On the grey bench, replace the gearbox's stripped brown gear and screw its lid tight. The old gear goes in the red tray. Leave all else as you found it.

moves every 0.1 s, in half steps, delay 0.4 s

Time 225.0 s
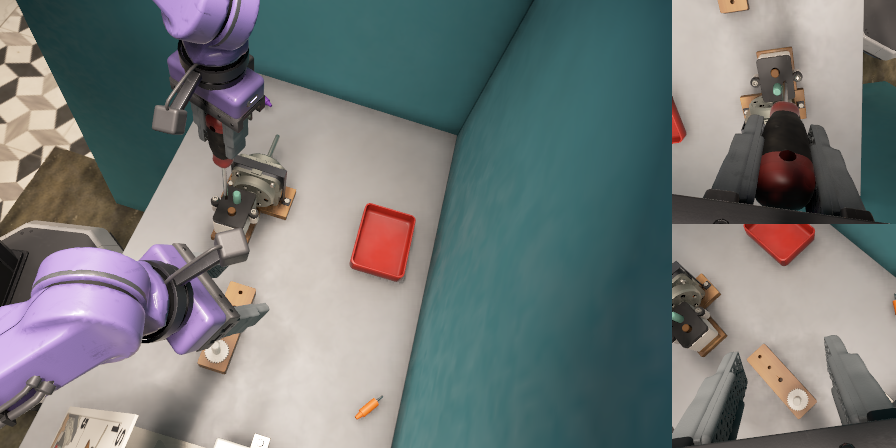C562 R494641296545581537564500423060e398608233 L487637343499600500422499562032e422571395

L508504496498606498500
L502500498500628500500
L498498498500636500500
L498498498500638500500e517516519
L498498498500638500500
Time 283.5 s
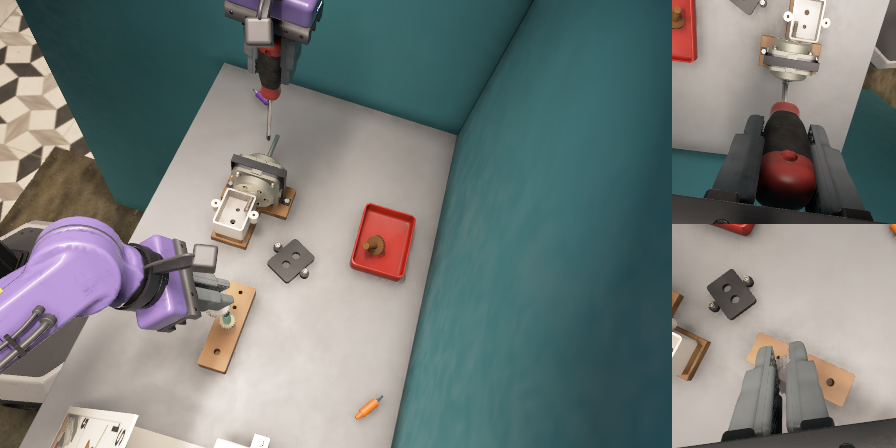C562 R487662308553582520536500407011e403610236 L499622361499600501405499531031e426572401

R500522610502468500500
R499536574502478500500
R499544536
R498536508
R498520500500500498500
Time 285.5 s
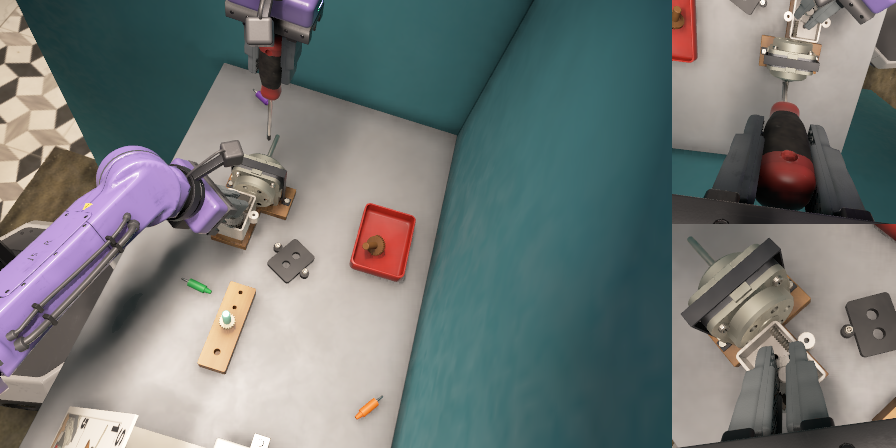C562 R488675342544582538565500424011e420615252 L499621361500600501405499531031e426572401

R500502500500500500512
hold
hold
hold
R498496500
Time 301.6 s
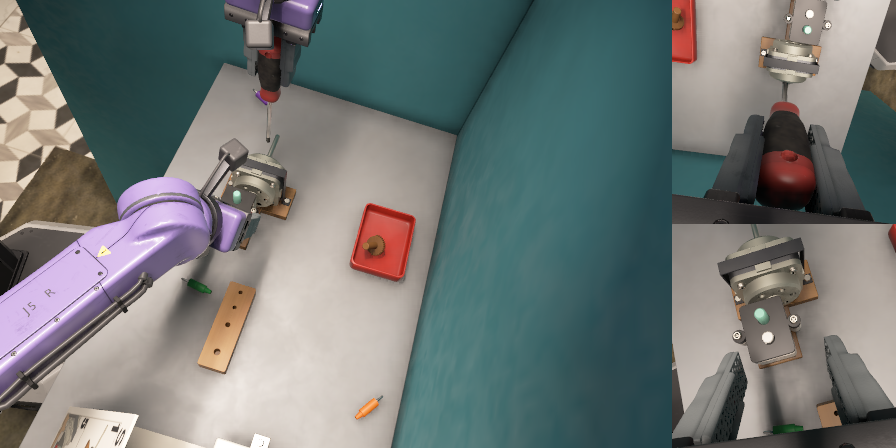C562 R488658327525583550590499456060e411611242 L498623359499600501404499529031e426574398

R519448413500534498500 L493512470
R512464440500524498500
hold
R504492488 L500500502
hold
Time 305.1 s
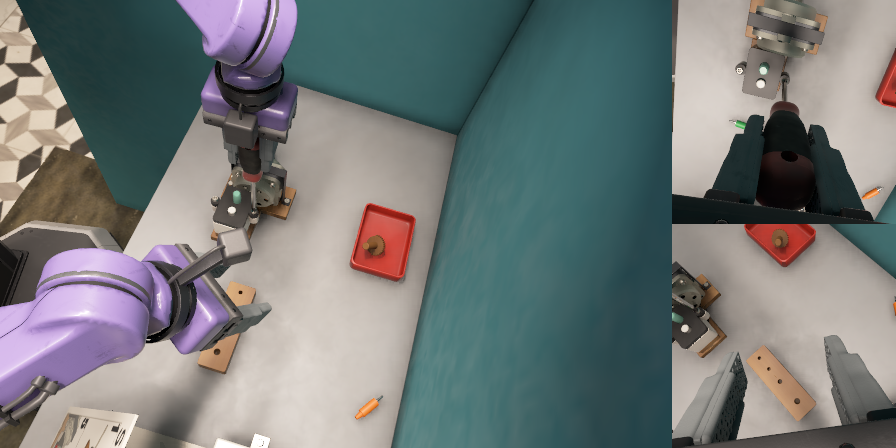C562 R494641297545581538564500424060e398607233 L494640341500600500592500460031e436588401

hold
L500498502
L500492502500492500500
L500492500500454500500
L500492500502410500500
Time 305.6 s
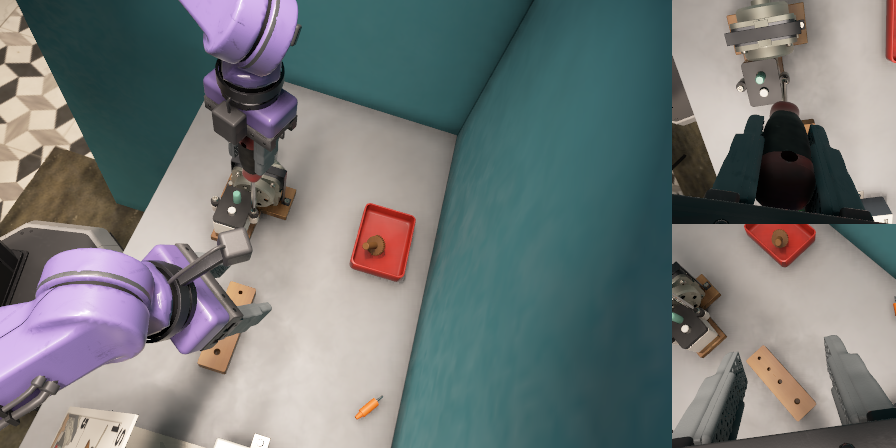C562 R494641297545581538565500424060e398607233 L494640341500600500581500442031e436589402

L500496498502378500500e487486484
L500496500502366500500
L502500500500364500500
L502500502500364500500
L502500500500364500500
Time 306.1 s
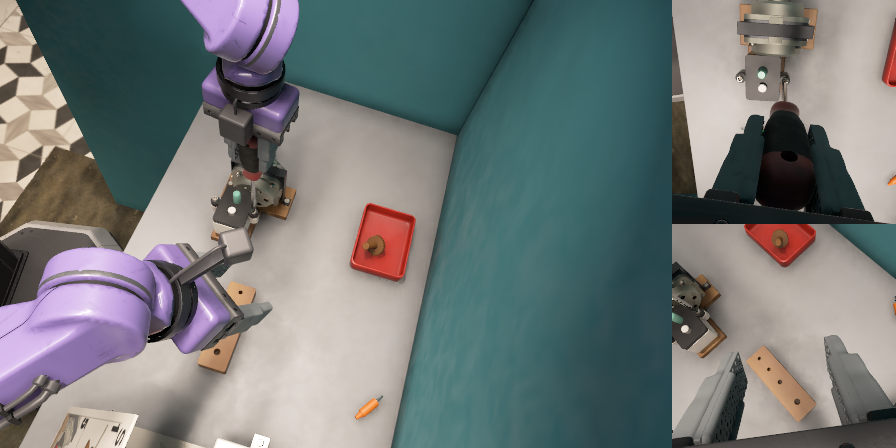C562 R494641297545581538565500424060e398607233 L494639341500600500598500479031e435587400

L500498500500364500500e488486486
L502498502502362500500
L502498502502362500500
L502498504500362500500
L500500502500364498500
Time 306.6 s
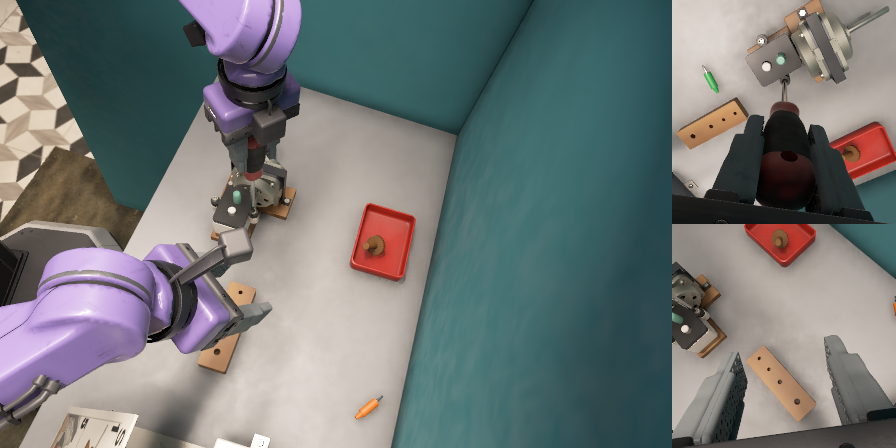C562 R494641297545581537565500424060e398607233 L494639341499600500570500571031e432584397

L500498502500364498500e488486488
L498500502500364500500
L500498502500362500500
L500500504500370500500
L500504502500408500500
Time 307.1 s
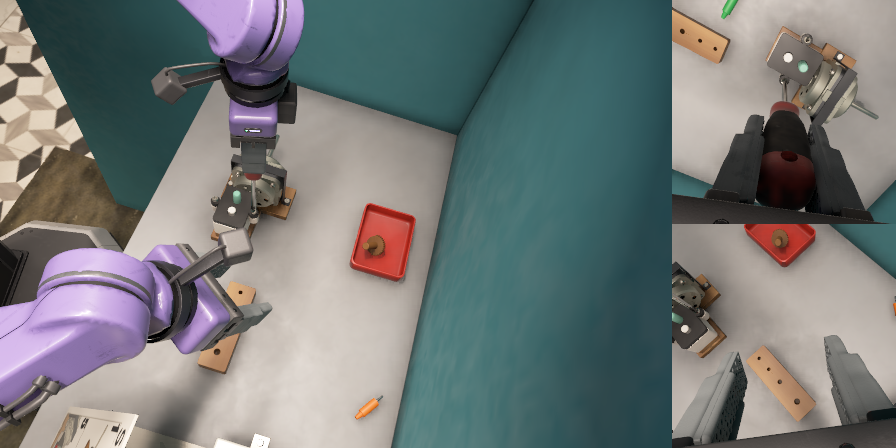C562 R494641297545581538565500424060e398607233 L495639341500600500477500597031e429581393

L498508502500460500500
L498508500500530500500
L500506498500586500500
L500504498500620500500
L500504498500634502500e519516521
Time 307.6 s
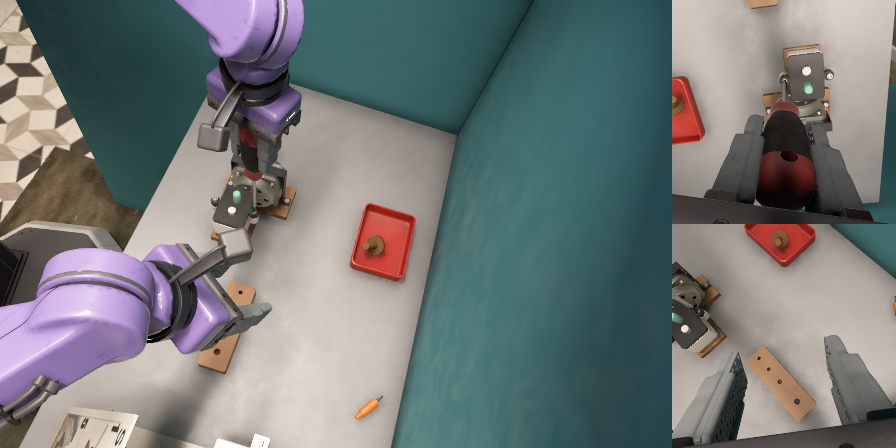C562 R494641297545581538565500424060e398607233 L495640342500600500414500551031e427579391

L500504498500638502500
L500504498500640502500
L500504500500638502500
L498504500500638502500
L498504500500638502500
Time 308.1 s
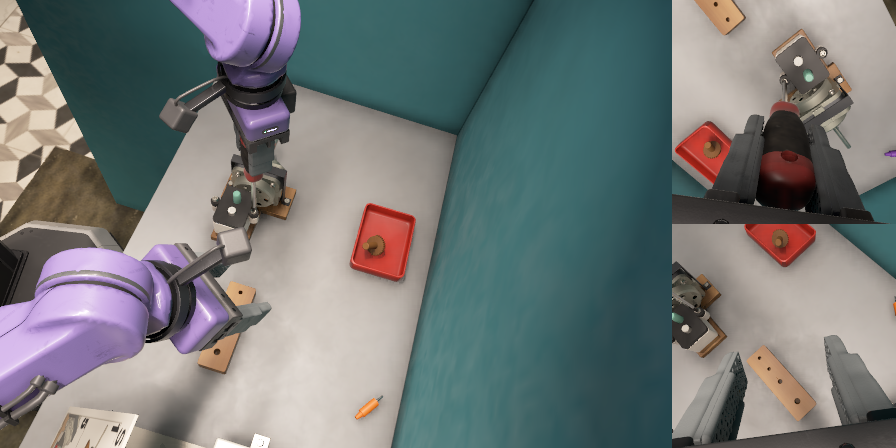C562 R494641297545581538565500424060e398607233 L494640341501600501475500597031e429581394

L498504500500640502500e517520521
L498504502500640502500
L498504502500638502500
L498504502500638502500
L498504502500638502500
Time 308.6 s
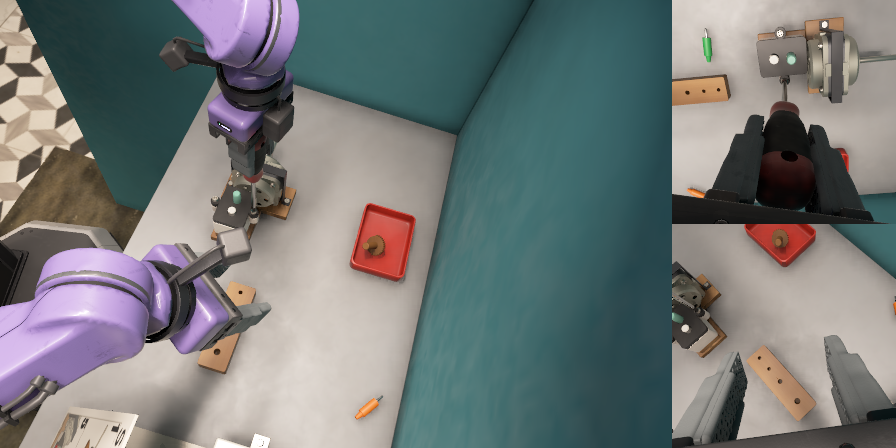C562 R494641297545581538565500424060e398607233 L494640341501600500569499572031e432583397

L498504502500638502500e515524517
L498502504500632502500
L498498504500594500500
L500492504500544500500
L500492502500472500500
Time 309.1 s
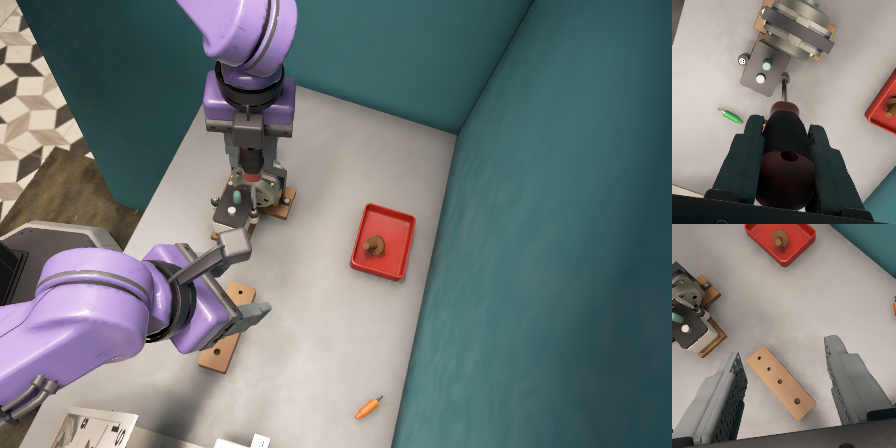C562 R494641297545581538565500424060e398607233 L494640341500600500598500480031e435587401

L500492500502414500500
L500498498502378500500e487486484
L502498498500366500500
L502500500500364500500
L502498500500364500500
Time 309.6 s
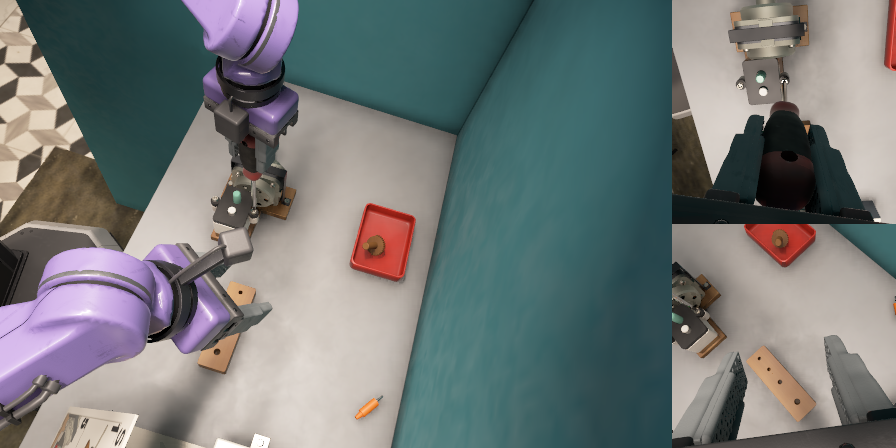C562 R494641297545581537565500424060e398607233 L494640341500600500592500460031e435588401

L502498502500362500500
L500498500500364500500e490488486
L502498502500362500500
L502498502500364500500
L502500504500362500500
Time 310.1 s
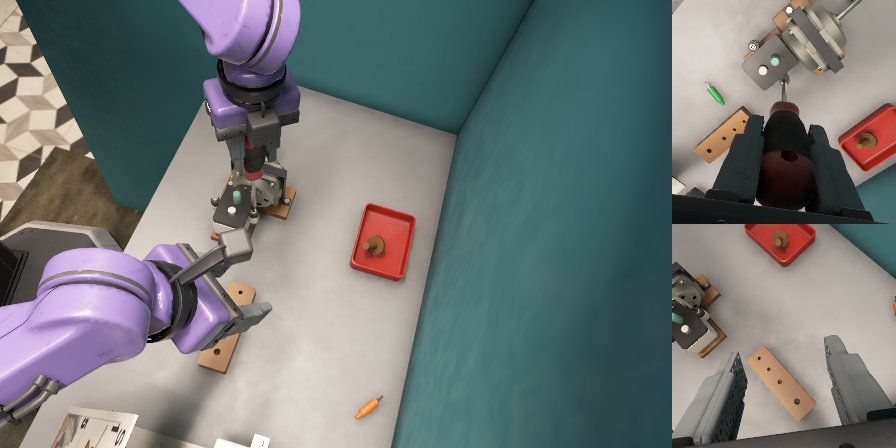C562 R494641297545581537565500424060e398607233 L494639341500600500583500556031e432584398

L500500502500364500500
L498498502502364500500
L500498502502364500500
L500498502502362500500e486492487
L500500502500370498500
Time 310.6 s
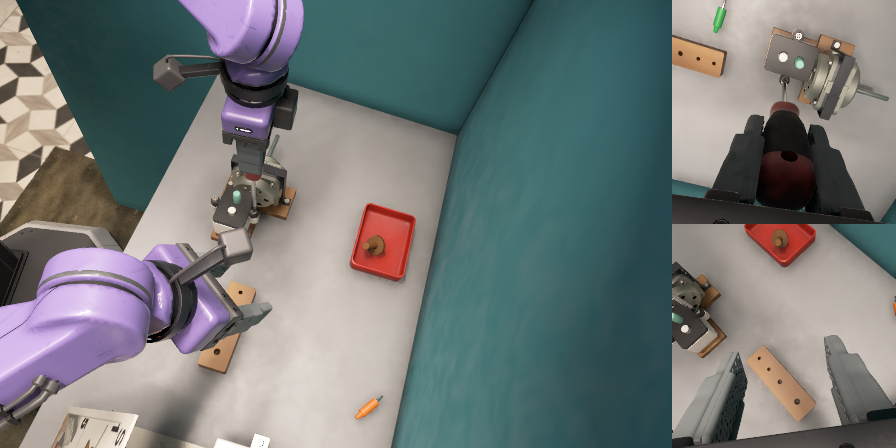C562 R494641297545581537565500424060e398607233 L495639341499600500497500600031e430581394

L500504502500408498500
L500508502500458498500
L498510500500530500500
L500506500500586500500
L500504498500622502500
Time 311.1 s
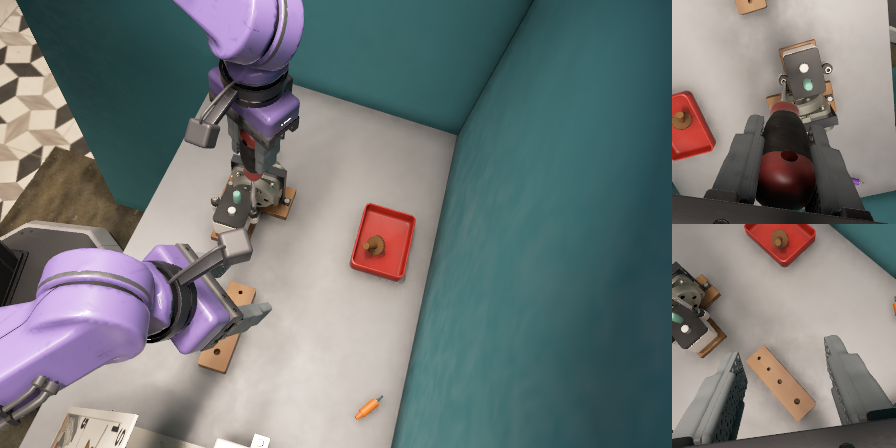C562 R494641297545581538565500424060e398607233 L495639342500600500417500555031e427579391

L500504498500634502500
L500504498500638502500e519516521
L500504500500638502500
L498504500498640502500
L498504500498640502500
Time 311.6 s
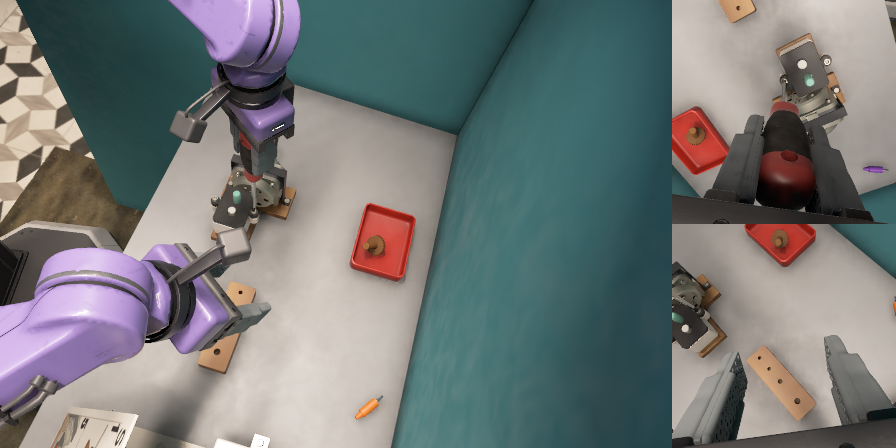C562 R494641297545581538565500424060e398607233 L495640341500600501456500590031e428580392

L498504500500640502500
L498504500500638502500
L498504500500638502500e517522517
L498504500500640502500
L496504502500640502500
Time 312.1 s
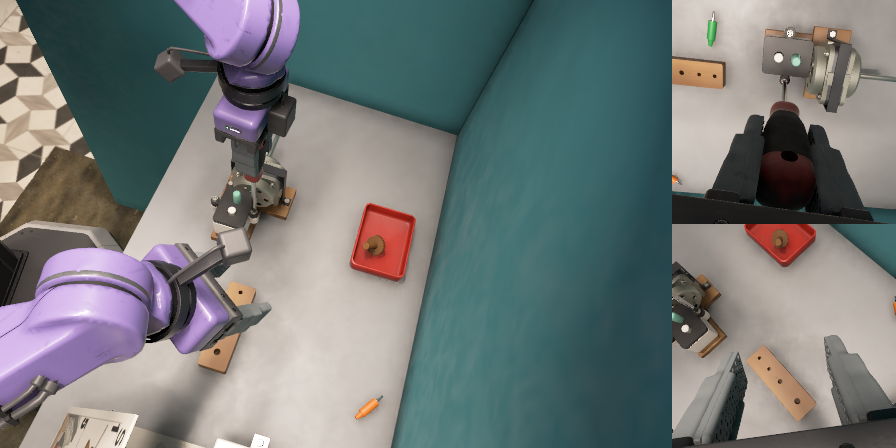C562 R494641297545581538565500424060e398607233 L494640341501600500553500585031e431583397

L498504502500640502500
L498504502500638500500e517524517
L498504502500632500500
L498504504500594500500
hold
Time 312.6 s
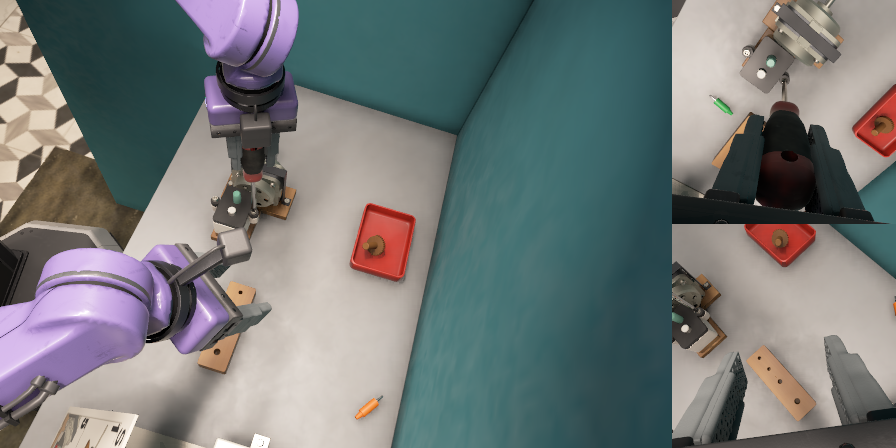C562 R494641297545581538565500424060e398607233 L494640341500600500600500500031e434586400

L500502502500518502500
hold
hold
hold
hold
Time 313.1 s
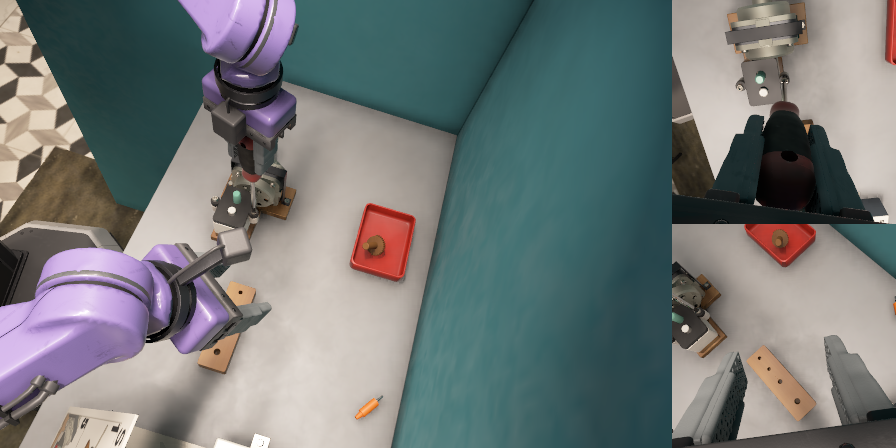C562 R494641297545581538565500424060e398607233 L494640341500600499582499442031e436589403

L500498502
L500492502500492500500
L500492500502454500500
L500492500502410500500
L500496500502378500500
L502496500500366500500e490484488
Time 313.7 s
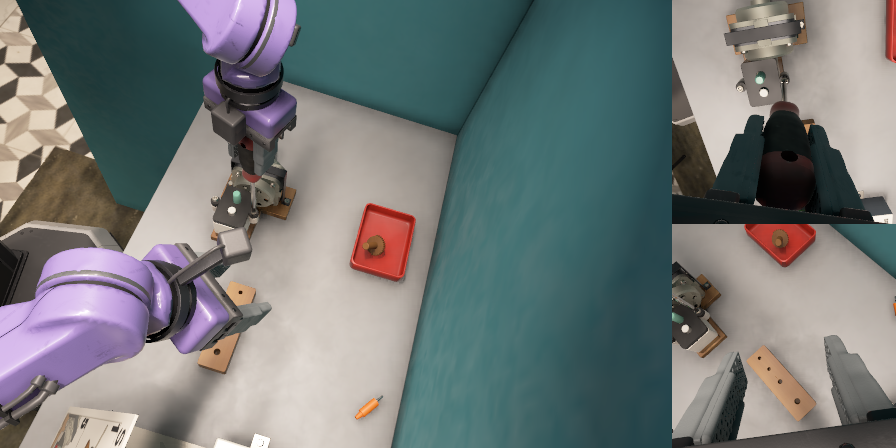C562 R494641297545581538565500424060e398607233 L494640341500600500581500442031e436589402

L502500500500364500500
L502500500500364500500
L502500502500364500500
L502498500500364500500
L502498502500362500500e488488486
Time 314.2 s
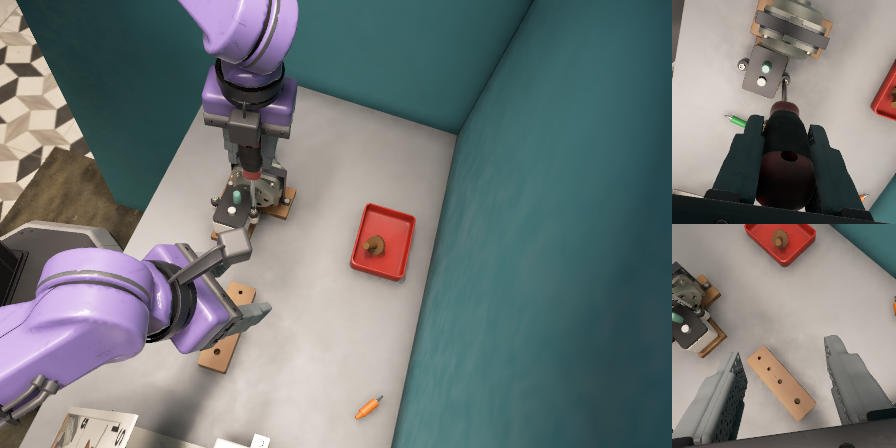C562 R494641297545581538565500424060e398607233 L494639341500600500600500509031e434586399

L500498502502362500500
L500498502500362500500
L500498502500364500500
L500498502500364498500
L500500502502364500500e486492487
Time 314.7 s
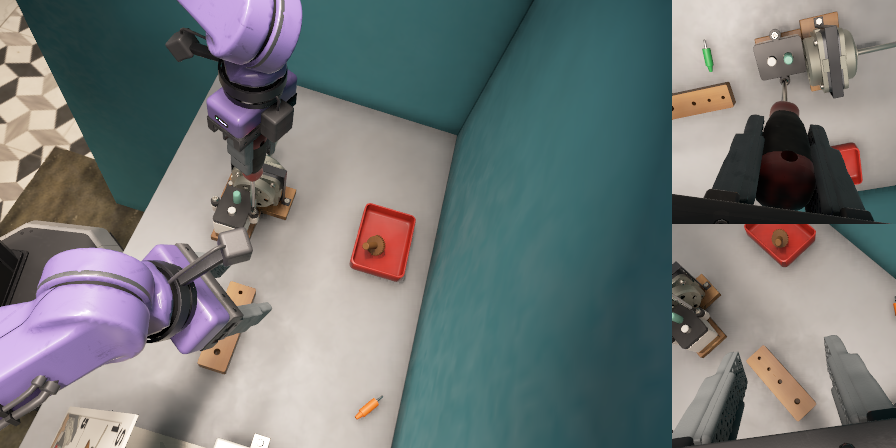C562 R494641297545581538565500424060e398607233 L494639341500600500554500584031e431583396

L500500502502362500500
L500500502500370500500
L500504502500408498500
L500508502500460498500
L498510500500530500500
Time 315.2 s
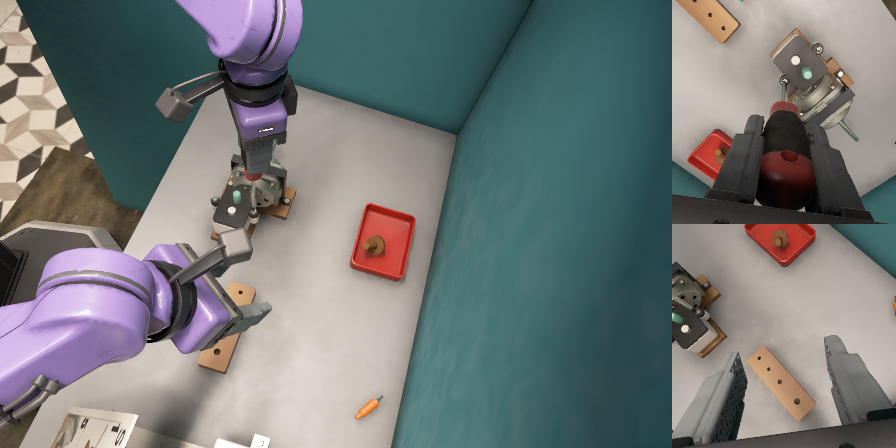C562 R494641297545581538565500424060e398607233 L494639341500600500449500586031e428580392

L500506500500586500500
L500504498500622500500
L500504498500634502500e519514521
L500504498500638502500
L500504500500638502500
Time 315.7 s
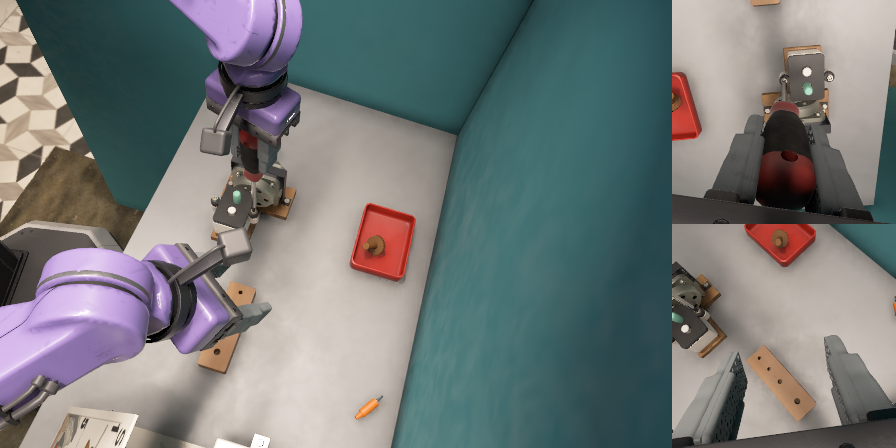C562 R494641297545581538565500424060e398607233 L494640342500600500420500561031e427579391

L500504500498638502500
L498504500500638502500
L498504500500640502500
L498504500500640502500e517522517
L498504500500640502500
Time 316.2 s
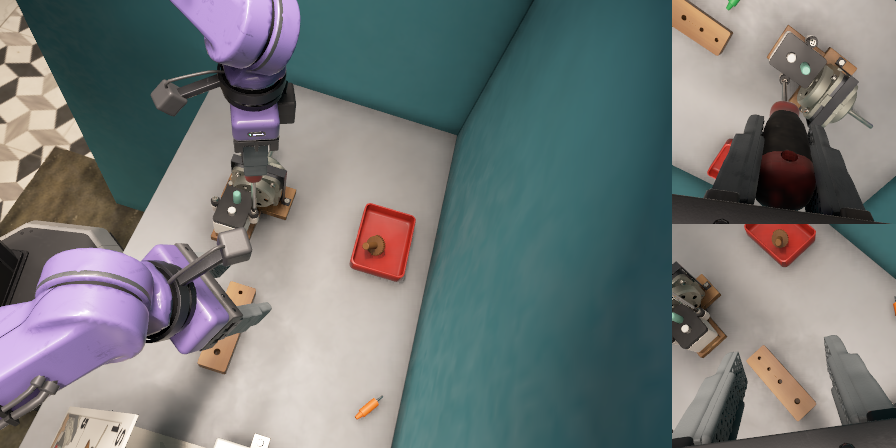C562 R494641297545581538565500424060e398607233 L494640341501600500505500600031e430581395

L498504500500638502500
L496504502500638502500
L496504502500638500500e519522521
L496504502500640500500
L498502504500632502500
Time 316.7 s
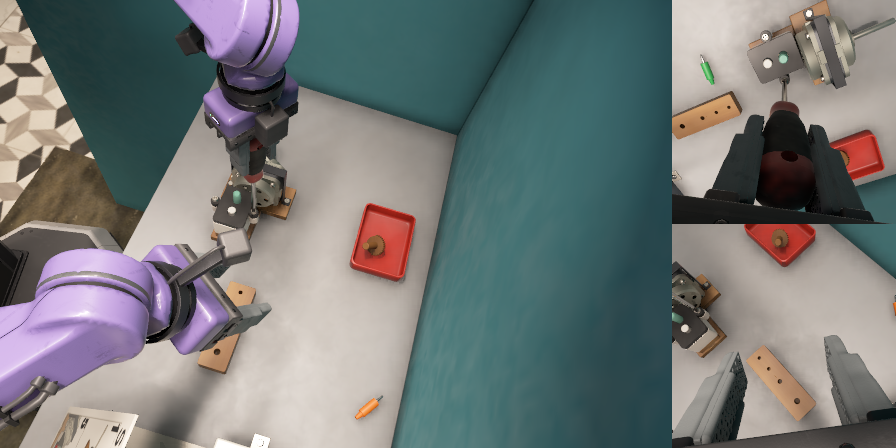C562 R494641297545581538564500424060e398607233 L494640341500600500588500548031e433585399

L500498504500594502500
L500492502500542502500
L500492502500472500500
L500492500502416500500
L500496500502380500500
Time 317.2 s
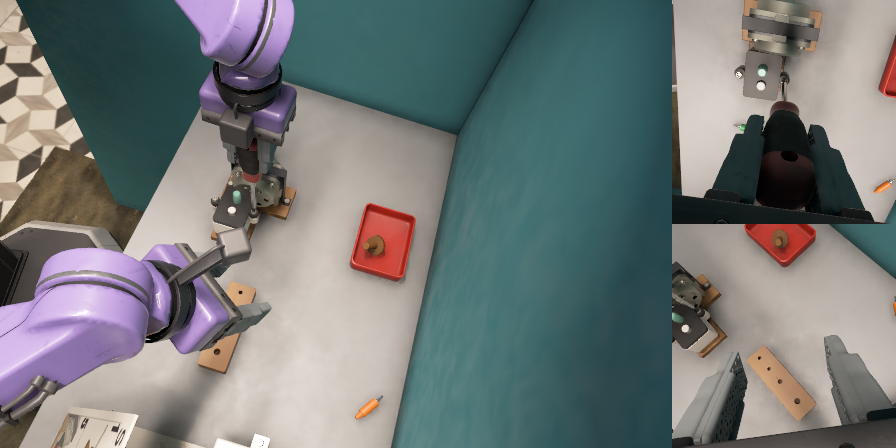C562 R494641297545581538565500424060e398607233 L494640341500600500588500453031e436589402

L502498498500366500500e489484484
L502500500500364500500
L502500502500362500500
L502500502500364500500
L502498500500364500500
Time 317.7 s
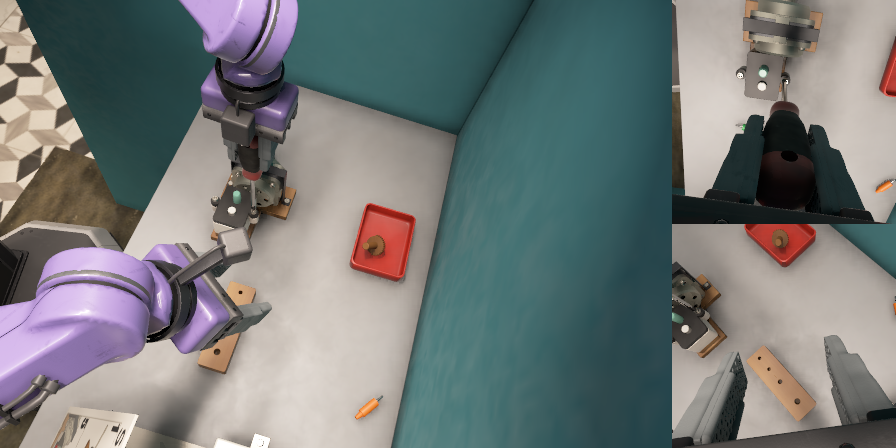C562 R494641297545581537565500424060e398607233 L494639341500600500599500488031e434586400

L500498500500364500500e488488486
L502498502502362500500
L500498504502362500500
L502498504500362500500
L500498502500364500500
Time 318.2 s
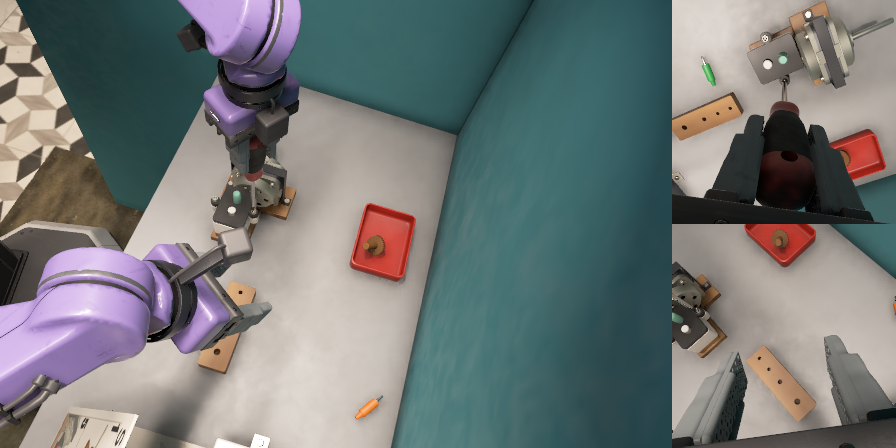C562 R494641297545581537565500424060e398607233 L494640341500600500563500578031e431583396

L500500502500364500500
L498498502500364500500
L500500502500370498500e488488488
L500504502500408498500
L498510502500458500500
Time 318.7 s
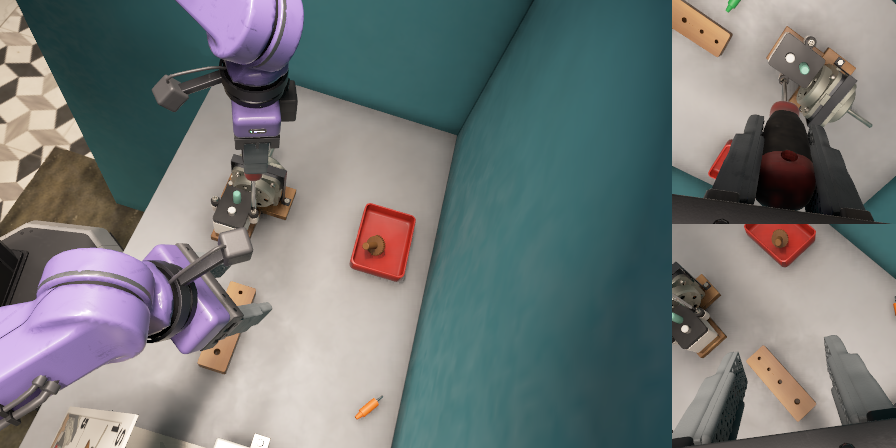C562 R494641297545581538565500424060e398607233 L494640341499600500467500594031e428581393

L498510500500530500500
L500506498500584500500
L500504498500622500500
L502504498500634502500
L500504498500638502500
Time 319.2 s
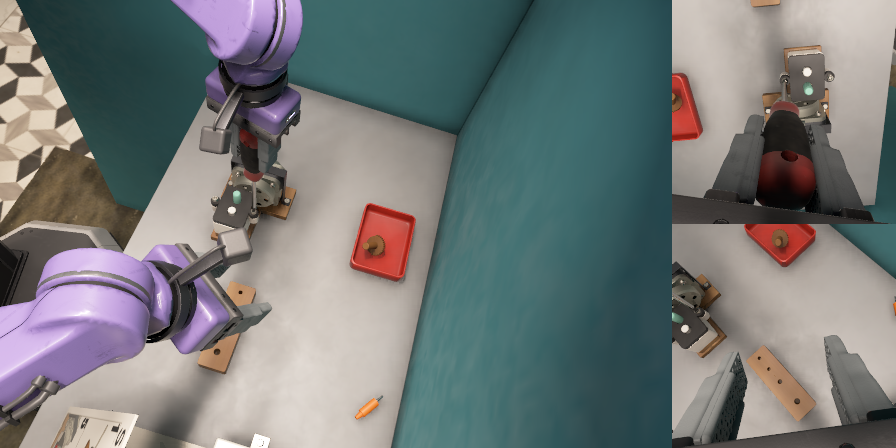C562 R494641297545581538565500424060e398607233 L494640342500600500415500552031e427579391

L500504498500640502500e519518519
L498504500500640502500
L498504500500640502500
L498504500500640502500
L498504500500640502500
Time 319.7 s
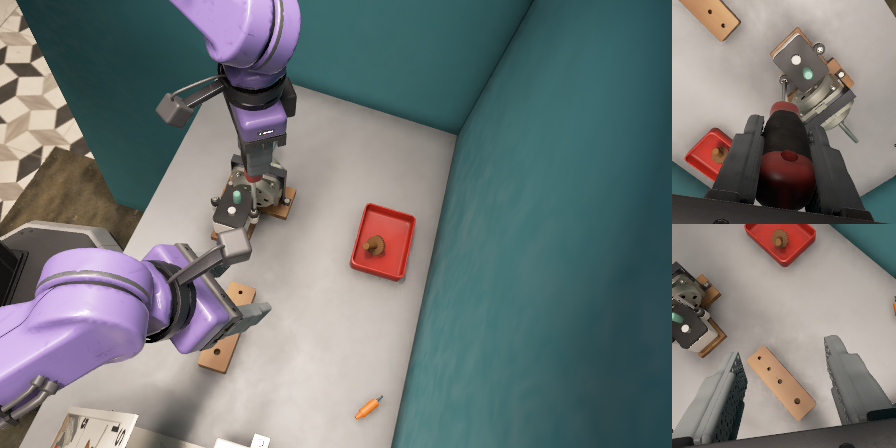C562 R494641297545581538565500424060e398607233 L495640341501600500484500599031e429581394

L498504500500640502500e519522519
L498504502500640502500
L498504502500640502500
L498504502500640502500
L498504502500640502500
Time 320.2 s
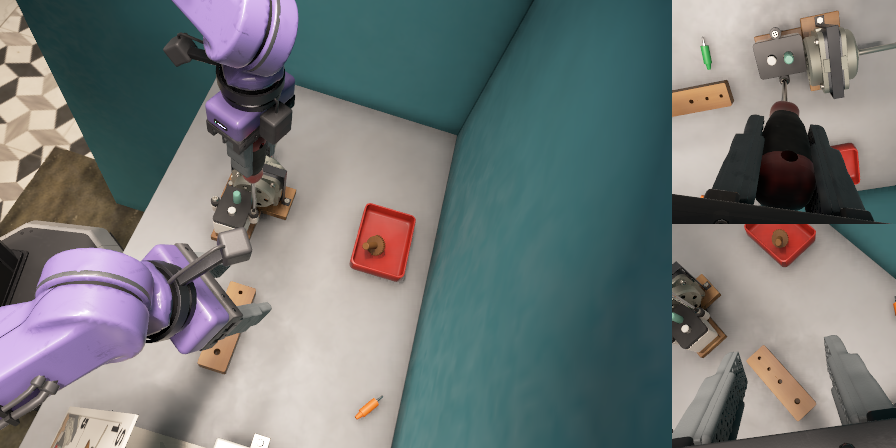C562 R494641297545581538564500424060e398607233 L494640341501600500576499565031e432584398

L498504502500632502500e514526513
L498502504500594500500
L500502502500550500500
hold
L500502502
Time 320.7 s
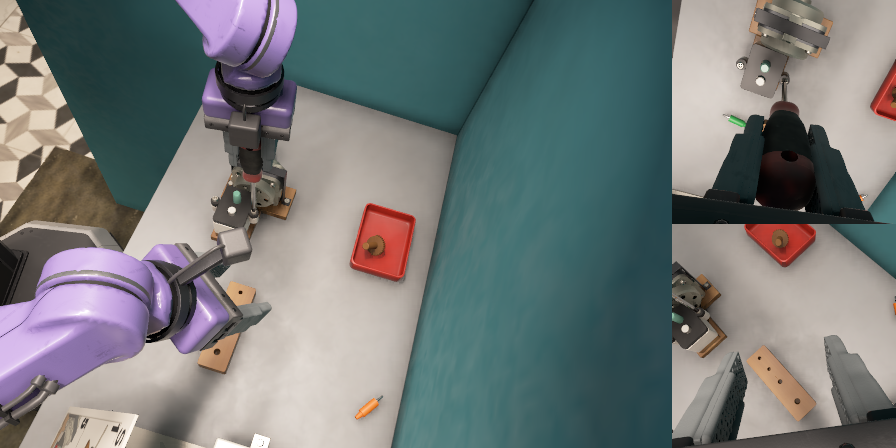C562 R494641297545581538565500424060e398607233 L494641341500600500595500470031e435588401

hold
hold
L500498502
L500492502502494500500
L500492500502456500500
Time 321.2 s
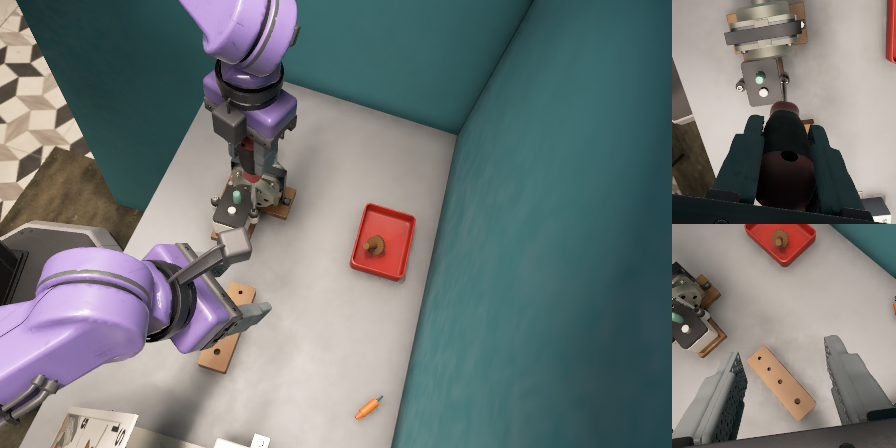C562 R494641297545581538565500424060e398607233 L494641341500600500582500442031e436589403

L500492500502412500500
L500496498500378500500
L502498500500366500500e489486484
L502500500500364500500
L502500500500364500500
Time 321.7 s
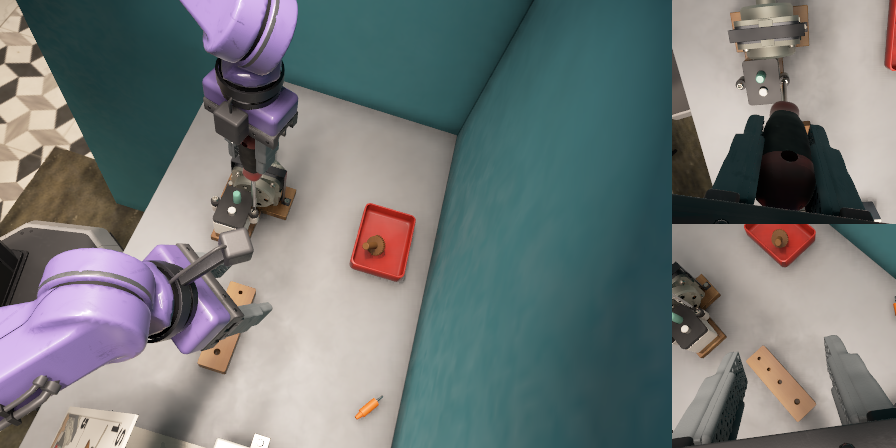C562 R494641297545581537565500424060e398607233 L494640341500600500592500460031e435588401

L502498502500364500500
L502498502500364500500
L502498502500362500500e490488486
L502498502500362500500
L500500502500362500500
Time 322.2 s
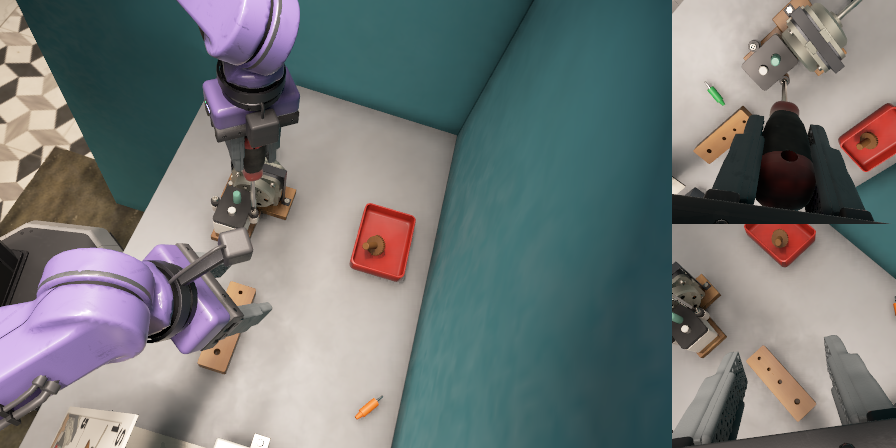C562 R494641297545581537565500424060e398607233 L494640341500600500583500556031e432584398

L500500502500364500500
L500498502500364500500
L500498502500364500500
L500498502502362500500
L498500502502370500500e490494486
